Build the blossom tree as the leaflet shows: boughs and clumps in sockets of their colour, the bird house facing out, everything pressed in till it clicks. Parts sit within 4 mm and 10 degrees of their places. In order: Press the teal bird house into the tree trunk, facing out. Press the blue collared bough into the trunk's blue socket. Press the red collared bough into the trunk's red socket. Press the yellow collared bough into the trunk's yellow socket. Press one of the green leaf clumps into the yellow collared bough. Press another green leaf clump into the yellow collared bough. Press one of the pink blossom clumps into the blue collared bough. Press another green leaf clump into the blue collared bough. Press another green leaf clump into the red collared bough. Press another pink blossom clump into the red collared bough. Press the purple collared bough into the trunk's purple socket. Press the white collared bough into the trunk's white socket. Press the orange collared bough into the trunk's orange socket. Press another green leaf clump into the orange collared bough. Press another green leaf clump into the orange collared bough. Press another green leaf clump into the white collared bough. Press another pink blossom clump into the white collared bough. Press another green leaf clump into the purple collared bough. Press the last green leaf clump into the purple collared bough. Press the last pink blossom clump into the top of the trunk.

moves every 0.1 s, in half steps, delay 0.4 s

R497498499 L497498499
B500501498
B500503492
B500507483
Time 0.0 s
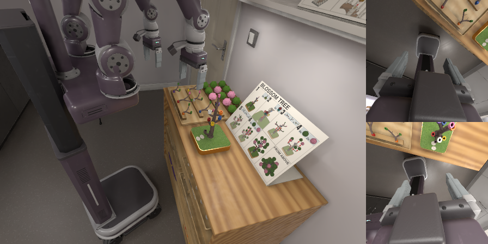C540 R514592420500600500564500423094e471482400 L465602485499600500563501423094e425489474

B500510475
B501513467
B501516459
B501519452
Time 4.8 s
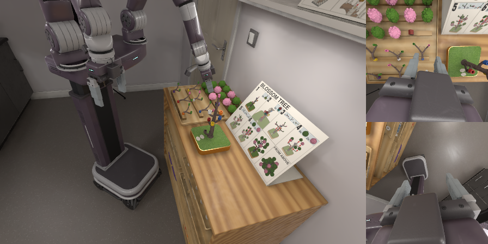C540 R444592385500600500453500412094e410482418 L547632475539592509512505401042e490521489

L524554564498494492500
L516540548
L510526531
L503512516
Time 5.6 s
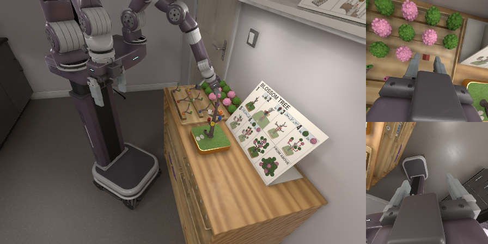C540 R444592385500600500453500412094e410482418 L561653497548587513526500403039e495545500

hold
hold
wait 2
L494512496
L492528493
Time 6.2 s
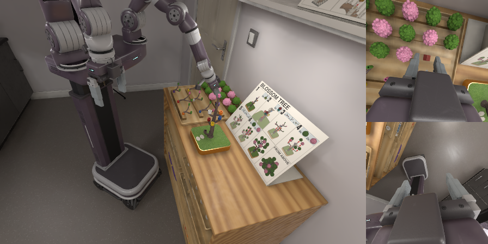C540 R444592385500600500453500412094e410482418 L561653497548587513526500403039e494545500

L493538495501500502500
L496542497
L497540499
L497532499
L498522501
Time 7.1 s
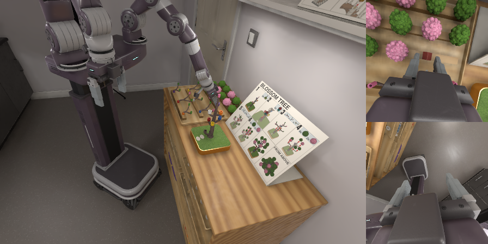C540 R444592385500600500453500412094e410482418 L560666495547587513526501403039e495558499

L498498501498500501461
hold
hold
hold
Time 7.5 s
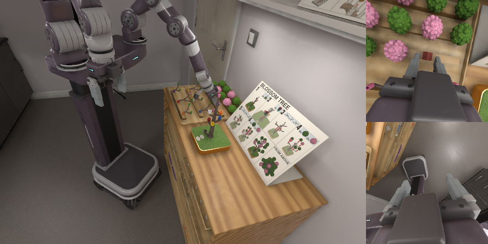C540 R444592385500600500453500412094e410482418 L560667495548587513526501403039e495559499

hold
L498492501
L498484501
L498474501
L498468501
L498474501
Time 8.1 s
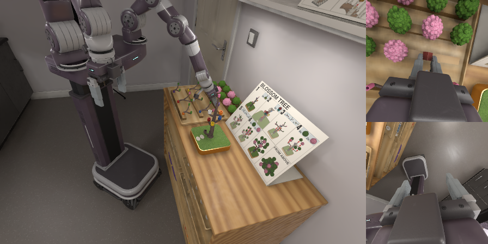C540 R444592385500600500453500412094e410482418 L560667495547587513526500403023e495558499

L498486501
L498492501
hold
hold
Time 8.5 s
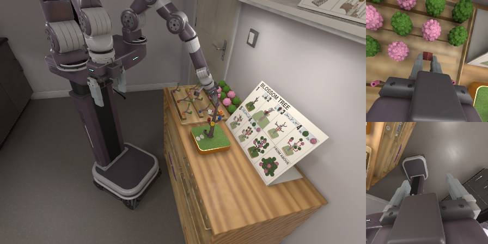C540 R444592385500600500453500412094e410482418 L560661495547587512526500403023e495553499

hold
L493478486
L485460469
L473452444
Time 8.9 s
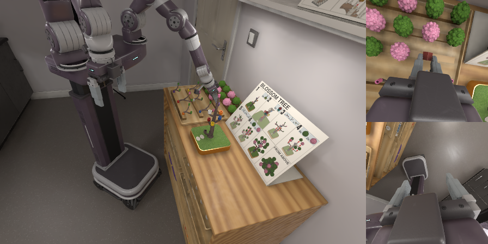C540 R444592385500600500453500412094e410482418 L560660495547587513526500403023e495552499

Re498500501 L461456423e484454452
L453462412503500501500
L450472411
L447478410
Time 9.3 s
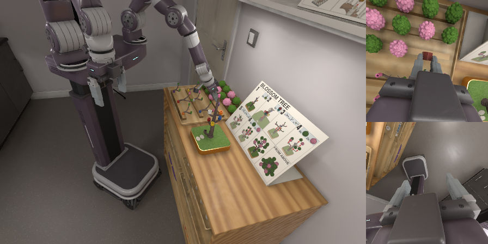C540 R444592385500600500453500412094e410482418 L557654489548587513526500403023e492546495

L445484413
L443488410
L445490409
L447494408
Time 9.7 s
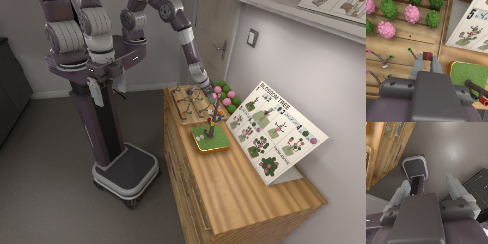C540 R444592385500600500453500412094e410483418 L546647470548587514526502403023e486539483

L448496407498500501500
L456496406497498499500
L469498404
L492500406
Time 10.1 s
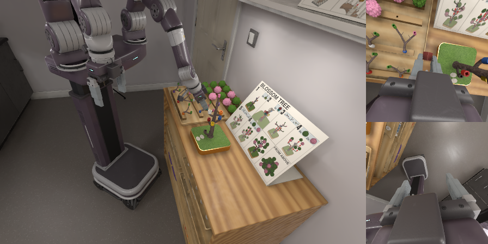C540 R444592385500600500453500412094e410483418 L534645450548587514526502403023e479539472

L513502416498500501500
L522504440
L521502465497500499500
L513500485
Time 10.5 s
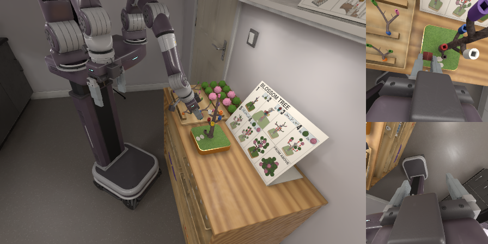C540 R444592385500600500453500412094e410483418 L527645431548586515527501404023e474542463

hold
hold
hold
L499498503
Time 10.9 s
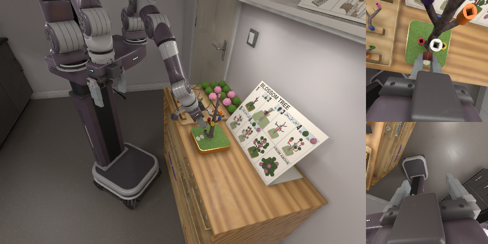C540 R444592385500600500453500412094e410483418 L532646419548586515528501404023e476550456

hold
L500498504
hold
hold
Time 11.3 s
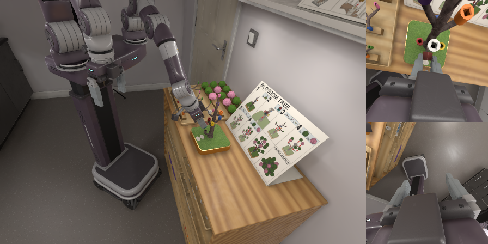C540 R444592385500600500453500412094e410483418 L532646419548586514528500404023e476550456

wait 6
L505504502
L510512502499502498500
L508516503
L504518503
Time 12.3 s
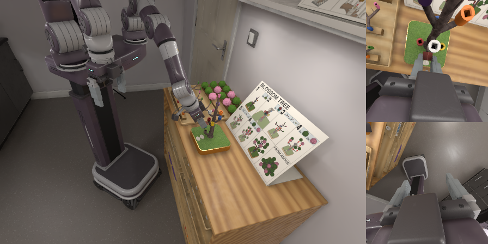C540 R444592385500600500453500412094e410483418 L532646419548586514528500404023e476550456

L501518502
L499520503
L499520503
L497520504
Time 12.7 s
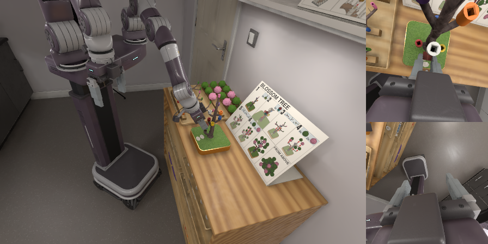C540 R444592385500600500453500412094e410483418 L533649419549586514527500404023e477553456

hold
L499520503
hold
hold
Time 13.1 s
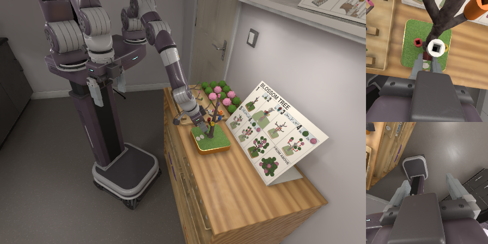C540 R444592385500600500453500412094e410483418 L534652419550585514527500404023e477557455

L497506504
L497494504
L497492504
hold
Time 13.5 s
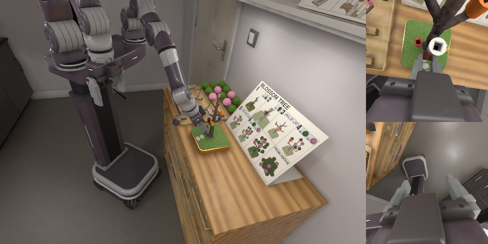C540 R444592385500600500453500412094e410483418 L534652419551585514527499404023e477557455

hold
hold
L498492501502500499514
hold
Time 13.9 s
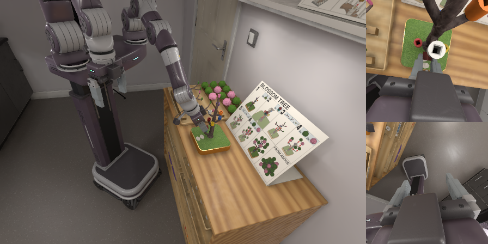C540 R445592385500600500453500412094e410483418 L534652419548586513527500404023e477555456

hold
hold
L497496504
L489482501
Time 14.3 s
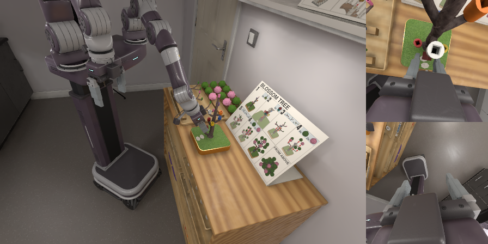C540 R444592385500600500453500412094e410482418 L534651419549586514527500404037e477555455

L482466500499502503500
L479454517496512511500
L478450537495522518500
L481462549496526524500
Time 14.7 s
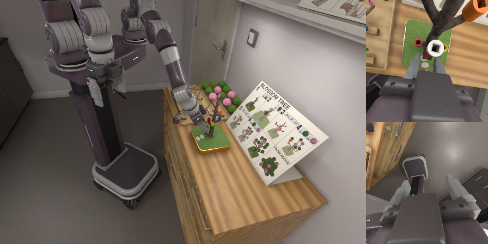C540 R444592385500600500453500412094e410483418 L533650419549586514527500404037e477554455

L489478554501526529500
L493492554501526530500
L494500552501524529497
L496508551501524529500
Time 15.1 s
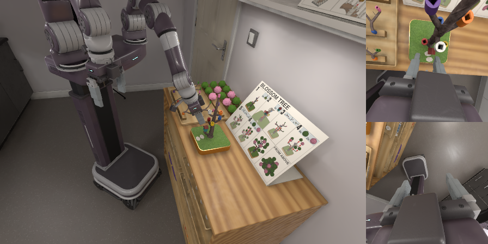C540 R444592385500600500453500412094e410483418 L528640425540592505513500401037e477537462

L496512551499524530500
L498516550497524530500
L500520551494524529496
L505524551493526526500
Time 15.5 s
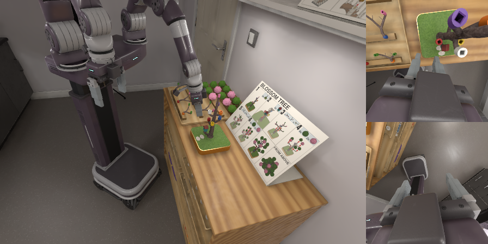C540 R444592385500600500453500412094e410483418 L527640435522598501496502400034e482531467

L507526550490526525497
L506528555489526523500
L508528554486534518500
L506516535485556505500
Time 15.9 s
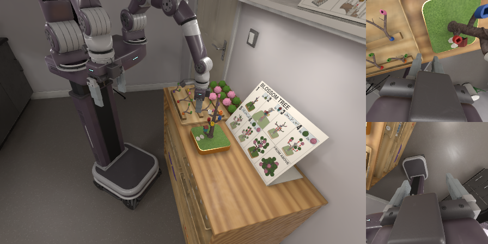C540 R444592385500600500453500412094e410483418 L528645447497600495475494403030e494533476

L500504513484580494500
L498498501486590489500
L497498499485590487500
L498498501483590488500
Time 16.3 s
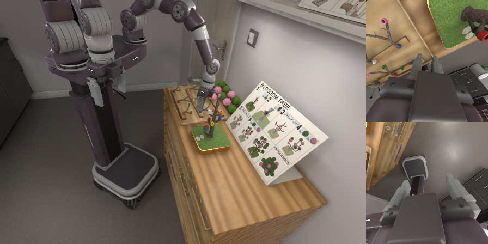C540 R444592385500600500453500412094e410483418 L530651457481598488449480416027e502539484

L499498503483592488500
L499498503483590488500
L498498501483590488500
L498498501483590488500
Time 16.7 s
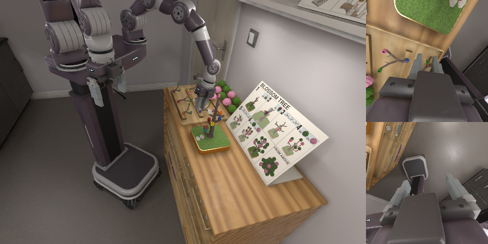C540 R444592385500600500453500412094e410483418 L529650457481598489407479471027e501540484

L498498501483590488500
L498500501483590488500
L500502504484584490500
L504510522486562498500
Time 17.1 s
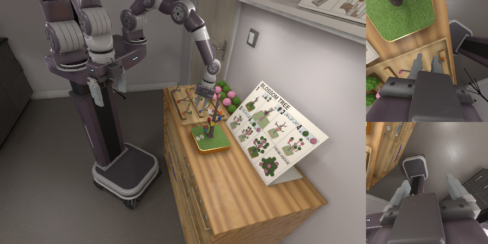C540 R444592385500600500453500412094e410483418 L530650457481598489410487541027e501541484

L510522544487536506500
L513530554489526510500
L514532557492524511500
L513530554494522510500
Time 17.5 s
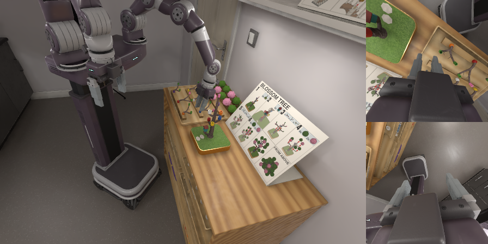C540 R444592385500600500453500412094e410483418 L530652459479597488449499586027e501543486

L511524546498520510500e529536519
L508518534502514508500e531522509
L502512523502510504500e522512505
L500506513e510506502
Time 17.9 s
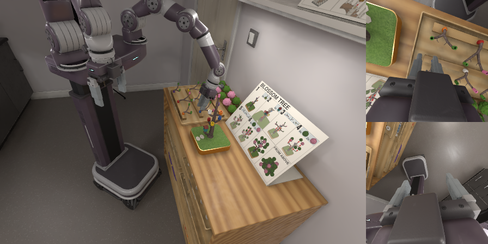C540 R444592385500600500453500412094e410483418 L533659471468594486467502594027e508553494

L499500503e504502500
Le502502499
hold
L498498501500500500500
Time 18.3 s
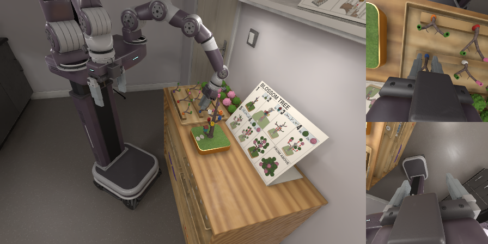C540 R444592385500600500453500412094e410482418 L535662477463592490475501597027e512556495

hold
hold
hold
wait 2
L503510501503500501500e509510496
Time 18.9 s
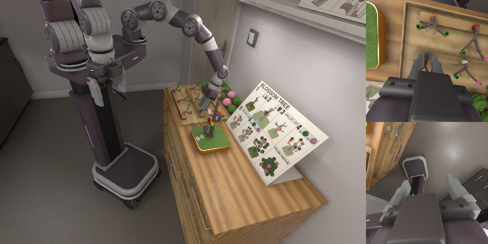C540 R444592385500600500453500412094e410482418 L535662477463592490475500597027e512556495

L504522500e515522495
L503528501
L501526502500498500500
L498520501
L496514502
L498506501
